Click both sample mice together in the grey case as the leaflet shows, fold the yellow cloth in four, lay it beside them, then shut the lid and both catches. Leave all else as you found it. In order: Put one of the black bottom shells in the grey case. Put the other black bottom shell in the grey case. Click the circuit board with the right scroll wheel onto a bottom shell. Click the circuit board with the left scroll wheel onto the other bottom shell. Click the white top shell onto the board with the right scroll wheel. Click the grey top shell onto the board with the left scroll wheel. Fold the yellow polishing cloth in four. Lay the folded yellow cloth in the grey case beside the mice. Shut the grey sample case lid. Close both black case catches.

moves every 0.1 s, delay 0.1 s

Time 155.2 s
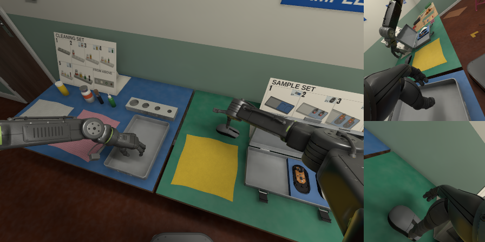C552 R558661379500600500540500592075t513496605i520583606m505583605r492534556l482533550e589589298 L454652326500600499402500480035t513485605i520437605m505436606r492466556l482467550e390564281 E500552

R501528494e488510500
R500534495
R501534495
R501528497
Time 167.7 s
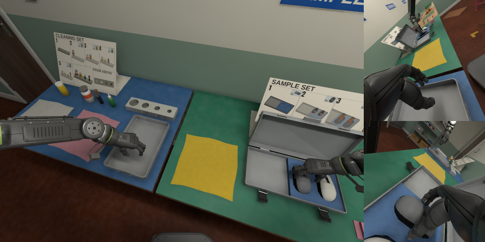C552 R626672314499600498404500527061t513495605i520569606m505569605r491536547l482535543e624580263 L454652326500600499402500480035t513485605i520437605m505436606r492466556l482467550e390564281 E500552

Rt499504500i500509500m500509501r500499503
Rr500498506l501498505
Rr500500503l500499502
Rr500500503
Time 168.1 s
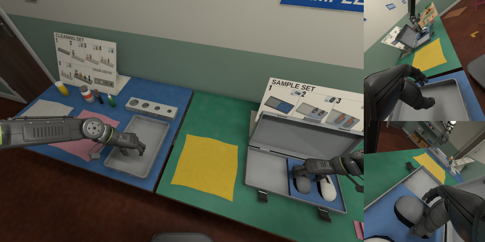C552 R626672314499600498404500527064t513500605i520577606m505577606r491535550l482534546e624580263 L454652326500600499402500480035t513485605i520437605m505436606r492466556l482467550e390564281 E500552

Rr500500502l500500501
hold
Rr500500502
Rl501500501
Rr500500501l500500501
R499497499t500505500i500497500m500495500r500499501l501500502
R499493499t500510500i500491500m500489500l500500502
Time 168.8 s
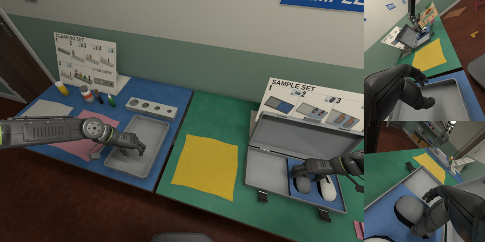C552 R626672314499600498404500527065t512500605i520578606m505578606r491535555l482533548e624580263 L454652326500600499402500480035t513485605i520437605m505436606r492466556l482467550e390564281 E500552

R499490499t500511500i500490500m500488500
R499491499t500510500i500491500m500488500
R500494499t500510500i500490500m500494500
Rt500509500i500493500m500494500
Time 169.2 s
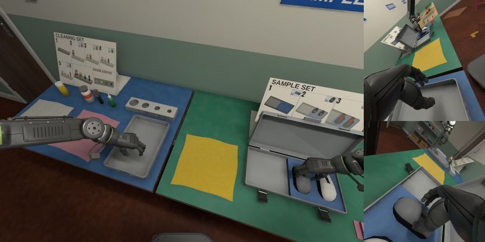C552 R626669314500600498404500527044t513511605i520568606m505566606r492534556l482533550e625578262 L454652326500600499402500480035t513485605i520437605m505436606r492466556l482467550e390564281 E500552

Rt500503500i500494500m500496500
Rt500503500i500496500
Rt500503499i500495499m500497499l500500499
R499500499t500502500i500498500m500499500l501500500
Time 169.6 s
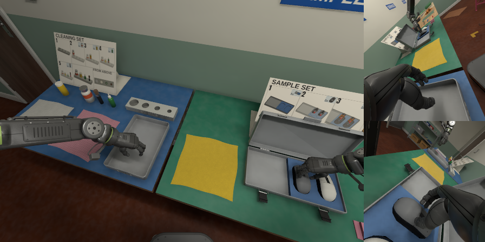C552 R627669314499600498404500527030t513518605i520560606m505560606r492534556l482533550e625578261 L454652326500600499402500480035t513485605i520437605m505436606r492466556l482467550e390564281 E500552

R499502499
R499504499i500501500
R499505499
R499506499
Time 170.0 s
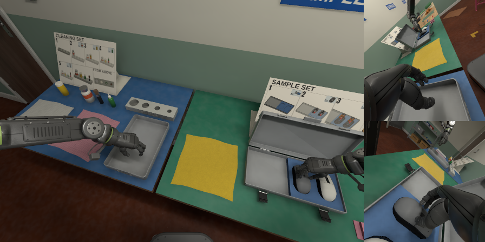C552 R626670315499600498404500527026t513520605i520558606m505559606r492534556l483533550e625578262 L454652326500600499402500480035t513485605i520437605m505436606r492466556l482467550e390564281 E500552

R499506499
R499507499
R500509499
R500510499
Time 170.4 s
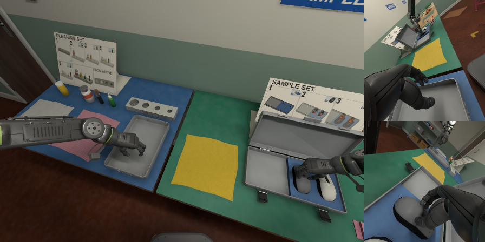C552 R627671315499600498404500527027t512519605i520559605m505558605r492534556l483533550e625580263 L455652326500600500402500480035t513485605i520437605m505436606r492466556l482467550e390564281 E500552

R501511499t500502500m500501501
R501511499500500500500
Rm500502502
Rt500503499
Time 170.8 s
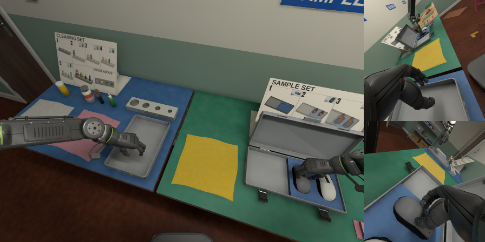C552 R627672316500600498404500527028t512518605i520559605m505558604r492534556l483533550e625581264 L455652327500600500402500480035t513485605i520437605m505436606r492466556l482467550e391564282 E500552

hold
Rt501504500
Rt501506499i500498499m500500501 Lt500501500i500499500
Rt501509499i500496499m500499500r500500498l500500498 Lt500506501i500492501m500496500r500501504l500501501
Lt500515501i499485501m499488501r500500519l501502511
Rr500500497l500500498 Lt500522499i498478499m499479500r498479541l499492532
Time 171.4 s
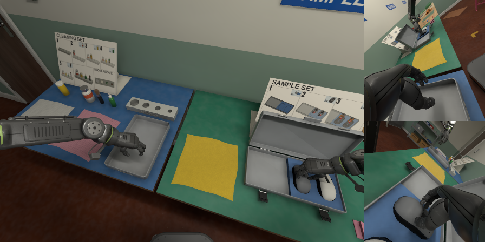C552 R627672316499600499404500527028t513518604i520559605m506558604r492534555l483533550e625581264 L455652327500600500402500480038t513486605i520435606m505436606r492466556l482467550e391564282 E500552

Rl500500498 Lt500520498m498478500r497453543l495465539
Li498488498m499485499r497450528l493447526
Rr500501498 Lm499493499r500461507
Lt500502499r501482498l499476496
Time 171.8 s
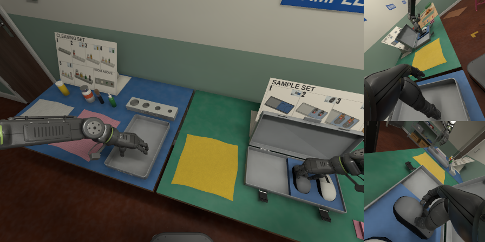C552 R627672316500600498404500527028t513518604i520559605m506558603r492533553l482533547e625581264 L455652327500600500402500480081t512508604i518413605m504412606r489429604l478440592e391564282 E500552

Lr501491498l500490495
R500506498t500507499i499497500l500501499
R500501498t500504500i499500500m499501501r500500502l500500501 Ll500496498
R500495498t500499500i500503500m500504501l500499502
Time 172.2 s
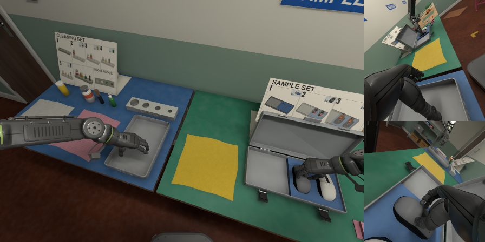C552 R627672315500600498404500527028t513518604i520559605m506558603r492534551l482533547e625581264 L455652327500600500402500480081t513510603i517412605m503411605r490411602l477415587e391564282 E500552

R500489499t500497500i500504500m500505501
R500481499m500505501r500500502l500499502
R500471499m500502501
R499472498r500500502
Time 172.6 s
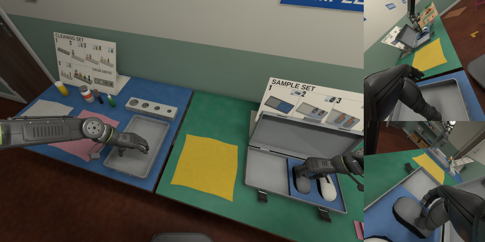C552 R626669314500600498404500527033t512516604i520562605m505563605r492534553l482532549e625577261 L454651326500600499402500480081t512510603i517412605m503411605r490410602l476412586e390564281 E500552

Rl501501501
R499493499
hold
hold
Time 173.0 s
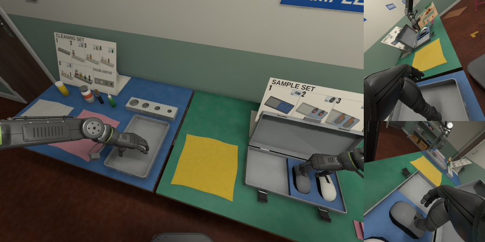C552 R627662315500600498404500527035t512515604i520563605m505563605r492534555l482533550e628572258 L454651326500600499402500480081t512510603i517412605m503411605r490410602l476412586e390564281 E500552

hold
hold
Rt500498501i500503501m500501500
Rt500491502i500511502m500507501r500498507l500499503
Rt500482501i499518501m499516501r499505529l501498516
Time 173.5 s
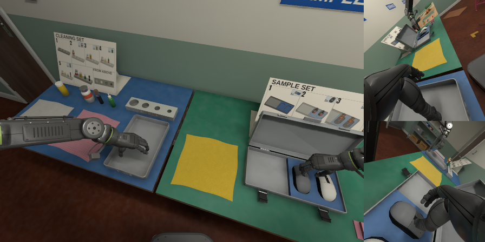C552 R626662315499600498404500527037t512514605i520564606m505564605r492534556l483533550e628573258 L454651326500600499402500480081t512510603i517412605m503411605r490410602l476412586e390564281 E500552

Rt501478499i498519499m498522500r497531545l498514536
R499499499t501482497i498516497m498520499r498553539l494543537
Rr499546521l492551522
Rr500531502l495541502
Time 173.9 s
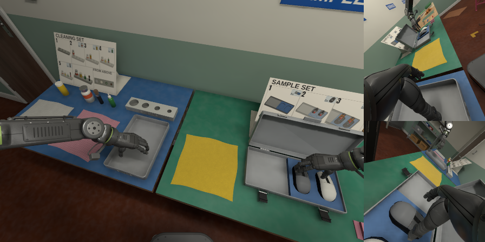C552 R626662315499600498404500527081t513492604i518586605m504586606r489569603l479556591e628573258 L454652326500600499402500480081t512510603i517412605m503411605r490410602l476412586e390564281 E500552

Rr500513498l500517495
Rl501509496
R500498500500501500500t500509502i500493501m500497500r500498499l501489503 L500498499500499500500t500491502i500503501m500503500r500504500l500502501
R502492503500504500500t500514502i500488501m500491500r500491500 L502492499500496500500t500486502i500509501m500509500r500510500l500506503
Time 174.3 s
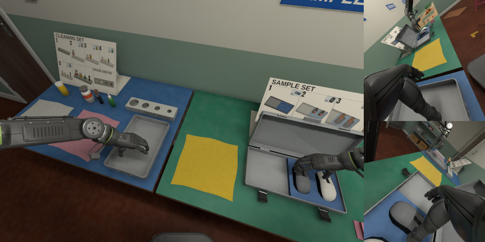C552 R626662315499600498404500527081t513489603i518589604m503589605r489589602l477585587e628573258 L454652326500600499402500480081t512510603i517412605m503411605r490410602l476412586e390564281 E500552

R502485507500508500500t500516501i500485501m500488500r500488500l500494503 L506487500500492500500t500483502i500512501m500512500r500512500l500508504
R496480512501513500500t500512500i500488500m500488500r500488500l500497501 L516485502500487500500t500488500m500512500r500512500e504488507
R487480515501517500500t500504500i500495500m500488500r500489500l500498500 L526487504500483500500t500496500m500512500r500511500l501506503e509488513
R474490512501520500500t499504500i500496500m500495500r500495500 L535492505500480500500t500497500i501505499m500505500r500505500l501509502e514497517
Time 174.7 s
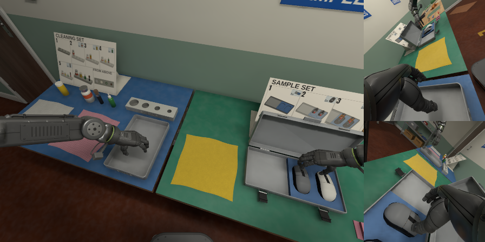C552 R626657318499600498407500537056t513506605i518572605m503577605r490575602l477575592e629570257 L458648327500600499405500470056t512493605i517425606m503423605r490424602l476420590e390561282 E500552

R463502508500522500500m500495500r500496500l500498500 L540497505500479500500t500498500i500501499m500505500r500505500e515515514
R456510503500522500500t500505500m500501500 L542502506501478499500i500502500
R454512500500522500500t501509500i500497500m500499500 L542506507501478499500t500501500i500499500m500501500
R453509499501522500500t500501500i500499500m500499500 L540508508501477499500t500496500i500502500m500501500
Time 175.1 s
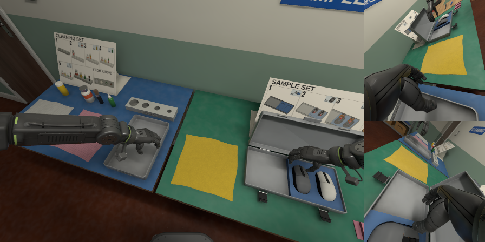C552 R614658320500600498420501560049t512510605i518570605m503572605r490570602l477571592e630566253 L471647329499600499415499448050t512491605i517427606m503430605r490430602l477428592e394564287 E500552

R454505499501522500500t500505500i500496500m500496500 L539509508501477499500t500499500m500501500
R459499500501519500500t500496500i500501500m500498500 L534509506502480500500t500501500i500499500
R464494502501516500500 L528509505502483500500t500496500i500502500m500502500
R468492502501514501500 L524508504501485500500t500501500m500501500
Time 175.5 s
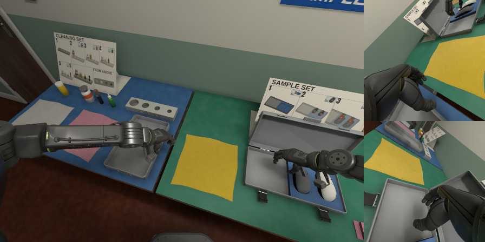C552 R600660320500600499437501578043t513512605i518568605m503569605r490570602l477571592e631565252 L485650333500600499430500428049t512491605i518428606m503430605r490430602l477428592e402577290 E500552

R468489502501514501500 L524509504500485500500t500496500
R467487501500515501500 L526511504500485500500t500502500
R466484503500517500500 L528514504501484500500m500499500e532524507
R464480504501519500500 L530517504501482500500e537526506
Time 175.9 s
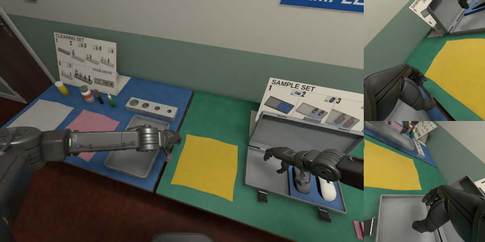C552 R589656320499600498451501587047t513510605i518569605m503569605r490570602l477571592e631564252 L494654335500600499444499417046t512489605i518430606m503431606r490430602l477428592e411585292 E500552

R461478506501521500500 L531521504501480500500e541527504
R458481507501522500500 L527523504501480500500
R456488507501523500500 L521524502501482500500
R455500507501523500500e485534527 L513522501500486500500
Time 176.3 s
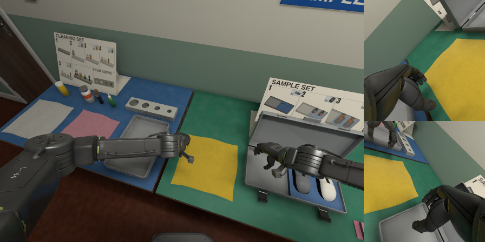C552 R575650322499600499474501596047t513510605i518569605m503569605r490570602l477571592e630568254 L504661337500600500465500406048t512491605i518430606m503430605r490430602l477428592e423594294 E500552

R457511506501523499500 L506517500500490500500
R461522506501522499500 L502510499
R466530505500522499500
R473533504500520500500
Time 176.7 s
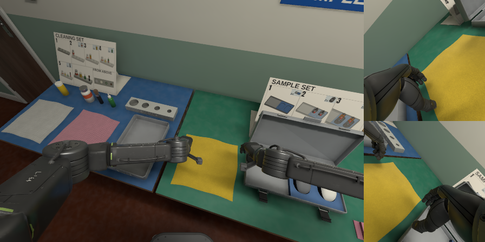C552 R561654325500600500501500600047t513510605i518569605m503569605r490570602l477571592e623581263 L507666337500600500475500403048t512491605i518430606m503430605r490430602l477428592e431600293 E500552

R479532502500518500500
R486526501500514500500 L499500499
R490519500500510499500
hold
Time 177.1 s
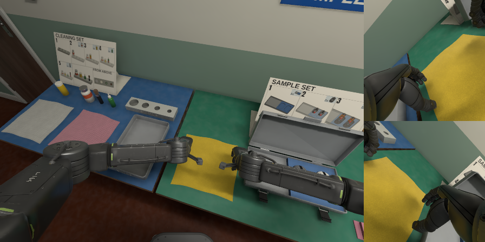C552 R554664326499600500521500598047t513510605i518569605m503569605r490570602l477571592e614594268 L507666337500600500475500403048t512491605i518430606m503430605r490430602l477428592e431600293 E500552

R497504499
hold
hold
hold
R498506501 L501506500
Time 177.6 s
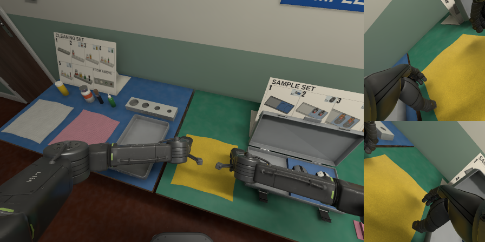C552 R553666326500600500524500597047t513510605i518569605m503569605r490570602l477571592e611597269 L507666337500600500475500403048t512491605i518430606m503430605r490430602l477428592e431600293 E500552

R496513503501501500500 L502514502
R494523504e487511506 L504523502500501500500
R494528504500502500500 L504528503
R495528503 L503528502
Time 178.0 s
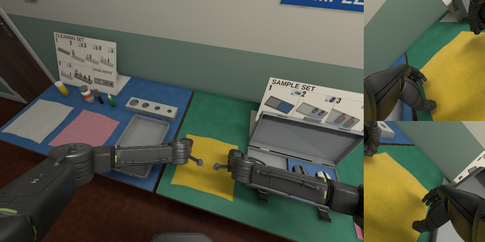C552 R552672327500600500525500597047t513510605i518569605m503569605r490570602l477571592e609599270 L508672338500600500475500403048t512491605i518430606m503430605r490430602l477428592e433602292 E500552

R497524502 L502524500
R498517500 L500516499
R499510499 L500511499
R499505499
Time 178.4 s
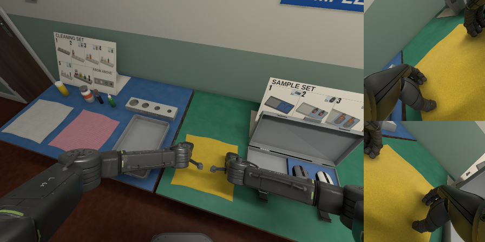C552 R551680328500600500526500597047t513510605i518569605m503569605r490570602l477571592e605603270 L508680339500600500474500403048t512491605i518430606m503430605r490430602l477428592e437605290 E500552

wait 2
Lt501500499
hold
Rt500502500i500497500m500497500r500497500l500497500 Lt501498500i500502500m500503500r500503500l500503500
Rt500505500i500495500m500495500r500495500l500495500 Lt500495500i500505500m500505500r500505500l500506500
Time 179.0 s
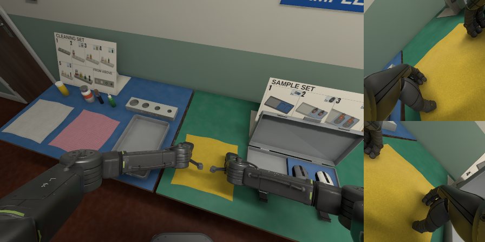C552 R551680328500600500526500597047t513509605i517569605m503569605r490570602l477571592e604604271 L509680339500600500474500403048t513491604i517431605m503431605r490430602l477429592e438606290 E500552

Rr500495500l500495500 L499502499t500494500
Ri500495500m500495500r500495500l500495500 Lt500495500r500505500l500505500
Ri500495500m500495500r500495500l500495500 Lt500495500i500505500m500505500r500505500l500506500
Ri500495500m500495500r500495500l500495500 Lt500495500r500505500
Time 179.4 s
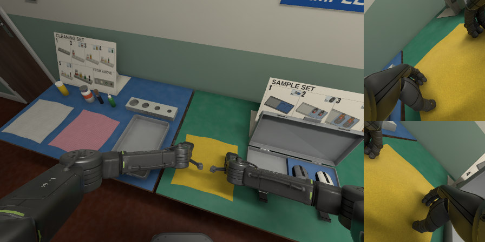C552 R551680328500600500526500597045t512510605i517567606m503568605r490564602l477565592e604604271 L509680339500600501474501403044t512489604i517432605m503432605r490436602l477435592e438606290 E500552

Rt500500499i500495500m500495500r500495500l500495500 Lr500505500l500505500
Ri500494500m500495500r500495500l500495500 Lt500495500i500505500m500505500r500505500l500505500
Rt500499500m500499500r500495500l500495500 Lt500495500r500505500l500505500
Ri500494500r500495500l500495500 Lt500495500i500505500m500501500r500505500l500505500
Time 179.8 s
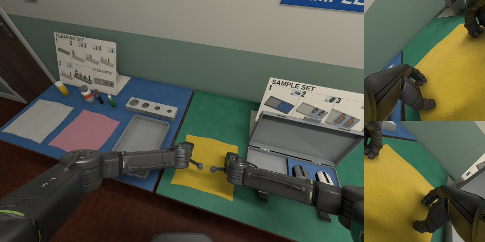C552 R551680329500600501526499597042t513510604i517564606m503566606r490558602l477559592e604604271 L509680339500600501474501403041t512488605i517434606m503433605r490442602l477442592e438606290 E500552

Ri500493500r500495500l500495500 Lt500494500i501506500r500505500l500505500
Rt500505500i500496499m500498500r500503500l500503500 Lr500505500l500505500
Rt501511499i500493498m500496499r500504500 Lt500494500i500502500r500505500l500505500
Rt501517498i500489498m500495499r500504500l500504500 Lt500493500i500502499r500505500l500505500
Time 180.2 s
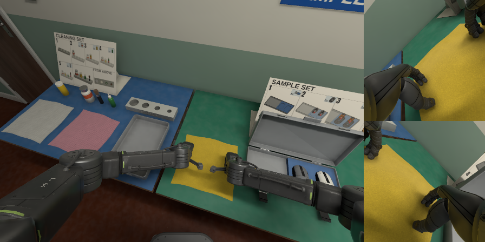C552 R551680329500600501526499596041t512511605i517565606m503565605r490555602l477556592e604604271 L509680339500600500474501403040t512486605i518434606m503433605r490448602l477448592e438606290 E500552

Rt501517497i500489498m500495499 Lr500505500l500505500
Rt501516497i500493499m500495499r500498500l500498500 Lt500492499i500501499r500505500l500505500
Rt501513497i500494499m500495499r500496500l500496500 Lt501492499r500505500l500505500
Rt501507499m500494500r500495500l500496500 Lt501494499i500501500r499493501l499496501
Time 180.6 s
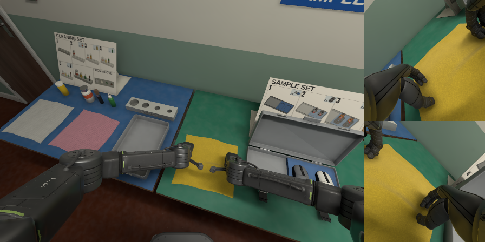C552 R551681328500600500526500597018t513526602i517553604m503561604r490557602l477558592e604604271 L509680339500600500474500403037t512484605i517435605m503433605r490454602l477454592e438606291 E500552

Ri500496499l500497500 Lt501488498i500505500m501502500r500485500l500484500
Rt501506499i500496500m500495500r500496500l500497500 Lt502482496i500508499m501504499
Rt500504499m500494500r500496500l500497500 Lt502480495i500508499
Rt500504499i500497500r500496500l500496500 Li500506499m500505499r500498500l501497500
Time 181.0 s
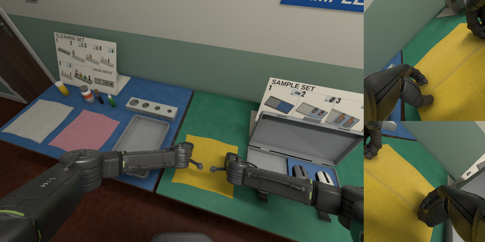C552 R551681329500600500526500597008t514532601i517548603m503558604r490552602l476554592e604604271 L509680339500600500474500403025t513475604i517439605m503434605r490441602l476441592e438606290 E500552

Ri500497499m501494499r500496500 Lt500492498m500505500r500501500l500501500
Rt500503499i500497499m501494499l500497500 Li500505499r500502500
R499501497i500497500m500494499r500497500 Lt500498500r500502500l500502500
Ri500497500l501498500 Lt500498500i500505500m500504500r500502500
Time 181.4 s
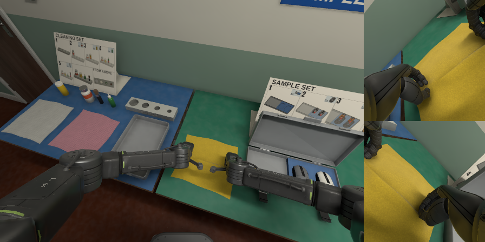C552 R551681328500600500526500597002t514535601i517545603m504554604r489549603l476550592e604604270 L509680339500600500474500403011t514464601i517443604m503437604r490442602l477440592e438606290 E500552

Rt499494504i500502502m500503501r500494499l501495500 Li500503500m500505500r500502500l500502500
Ri500500502r500494499l500495500 Lt500498500
Rt499497503i500499501r500494500l500495500 Lt500498499i500502499m500506499r500502500l500502500
Rt500502501i500497501r500495500l500495500 Lr500502500l500502500
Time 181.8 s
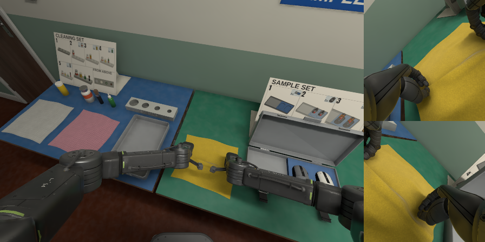C552 R551680328500600500526500597006t513531604i517545605m504555605r489543602l477545592e604604270 L509680339500600501474501403007t514462601i517447604m503437605r490444602l477442592e438606290 E500552

Rt500503501i500496500r500496500l500495500 Lt500498499m500506499
Rt500504500i500495499 Lt500499500i500501500
Rt500506500i500495498
Rt500506499
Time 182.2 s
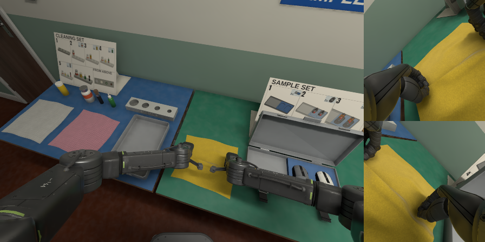C552 R551680328500600500526500597003t513533605i518542605m504556605r489539602l476540592e604604271 L509681339500600500474500403004t514460600i517448603m503439604r490446602l477444592e438606290 E500552

Rt500507499 Lt500499500i500501500m500505500r500501500l500501500
Ri500499500m500499500r500505500l500504500
Rt501511496i499495498m500498499l500505500
Rt502517493i499492497m500496499r500504500 Lt500499500i500501500r500501500
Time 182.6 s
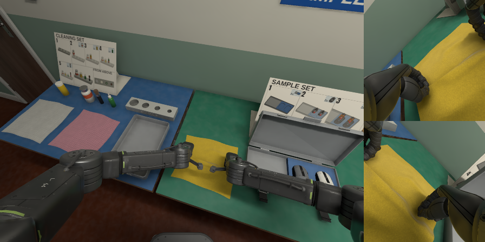C552 R551680328500600500526500597002t512535605i518543606m504556605r489540602l477541592e604604271 L509680339500600500474501403003t514460600i517449603m503440605r490446602l476445592e438606290 E500552

Rt502518492i499490496m500496499 Li500502500m500505499l500501500
Rt502517493
Lt500498499r500501500
Lm500505499
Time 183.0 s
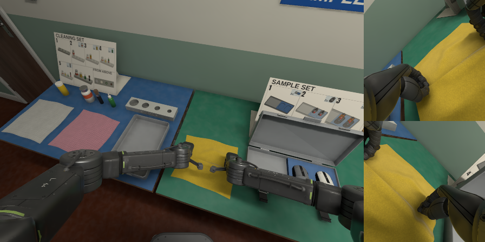C552 R551681328500600500526500597000t510543602i518540605m504552604r489543602l476545592e604604271 L509681339500600500474500403002t514460601i517449604m503441604r490447602l476445592e438606290 E500552

Ll500501500
hold
hold
R499500498 L499500499i500502499m501503500
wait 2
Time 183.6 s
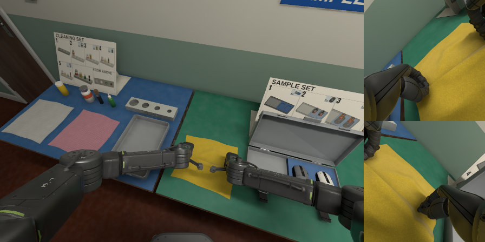C552 R551680328500600500526500597000t510544602i518540605m504552604r489543602l476545592e604604270 L509681339500600500474500403000t514459600i517449604m503443604r490448602l476446592e438606290 E500552

R499499499 L499499499
Li500502500r500501500
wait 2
Lt500497499m500503499l500501500
Li500502499
L499499499
R500491499 L499492498i500503499
R500482498 L499483498
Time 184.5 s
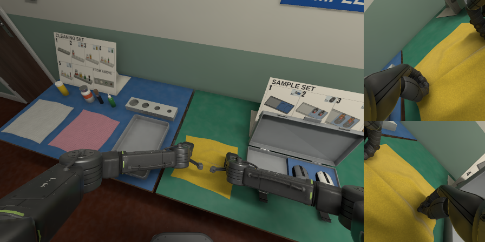C552 R551680328500600500526500597000t510544602i518540605m504552604r489543602l476545592e604604270 L509680339500600500474500403000t514459600i518450604m504445604r490449602l476447592e438605290 E500552

R500482499 L500483498
R499489499 Lr500501500
Lt499511505i500497502m500498502r500502500l501502500
Rt504504498i499496498m500501500 Lt499508505i500500502m500502502r500505500l501506500
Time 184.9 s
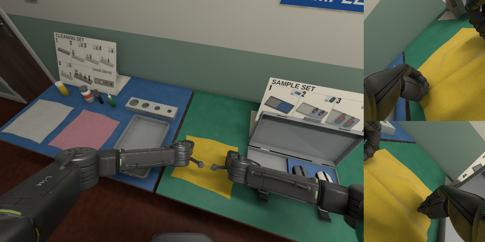C552 R551675328500600500526500597000t510544602i518540605m504552604r489543602l476545592e606602270 L509676339500600500474500403000t513458600i518450604m504447604r490449602l476447592e436604291 E500552

Rt503498501i499500500m500502501 Lt499506504i500501501r500505500
Lt500499501i500505500m500505500r500505500l500506500
Ri500499500 Lt500497500i500506500m500506500r500505500l500504500
Rt503500500 L499499499i500505500m500505500
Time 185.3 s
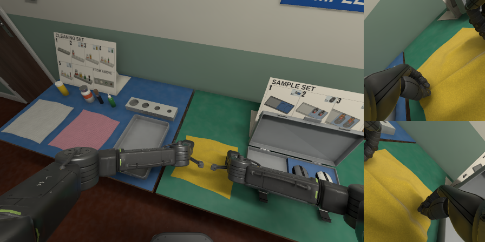C552 R551675328500600500526500597000t509541603i518541605m504554605r489543602l476545592e606602270 L509676339500600500474500403002t513465605i518452605m504449605r490455602l477454592e436604291 E500552

Ri501499500 Li500506500m500505500
Rr500499500l500499500 Lm500506500
Lt501495498i500504498m500501499
Lt501490496i499506497m500502498
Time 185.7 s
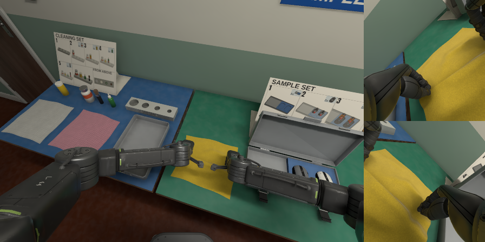C552 R551675328500600500526500597000t509541603i519540605m504554605r489543602l476544592e606602270 L509676339500600500474500403000t512465605i518456606m504456606r490458602l477456592e436604291 E500552

Rt502500500 L499499499
Lt501495499i499504499m500501500
hold
R499499497t502493501i500506501m500503500r500506501l499506501 L500499501t501503500i500498500m499495501r499494501l498495501
R498498494t502478502i501519503m500511500r500515501l498518502 L500498502t501518501i500484501m499486501r499485501l498483502
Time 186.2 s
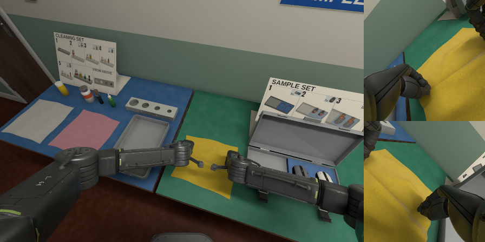C552 R551675328500600500526500597000t509541603i519540605m504554605r489542602l476544592e606602270 L509675339500600500474500403000t512463604i518456606m504455605r490458602l477456592e436604291 E500552

R498497494t502468502i502529502m500517500r499524501l499525501 L500497502t501528500i501474500m500476501r500476500l499475501
Rt502471501i501528500m500515500r500524499l501520500 Lt500527500i500478500m500481500r500476499l500478499
Ri499519498l501513498 L499497499i500485499m500485499r501484499
R499498499i498509498r501509499l502508498 L499498499r500491499l502493498
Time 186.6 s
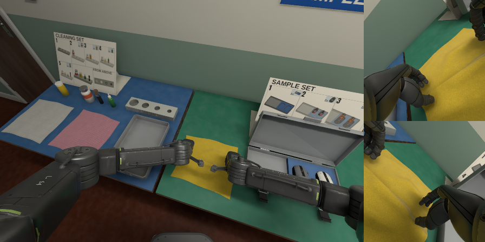C552 R551675326500600500526500597040t511514605i520563608m504569605r489564603l475566594e606602270 L509675339500600500474500403038t513485605i518434606m503435606r489436603l475433594e436604291 E500552

hold
Rt501499500
Rt501500500i499500499
Ll500499500
hold
